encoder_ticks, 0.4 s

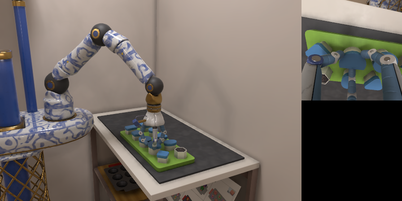R joints 42 42 -12 93 10 47 -127, 383 -390 70, -1 0 -100, 34 94 -1, 43, tips 0 -28 146, 26 16 146, -25 16 146. Torso joints 581. Base. Camera -75 -1296 542, 43 86 -27, 90 -44 0
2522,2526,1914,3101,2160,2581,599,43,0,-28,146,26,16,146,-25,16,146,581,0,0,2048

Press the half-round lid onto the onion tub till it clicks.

2523,2529,1915,3102,2161,2576,598,28,0,-14,141,3,8,136,-3,5,136,581,0,0,2048
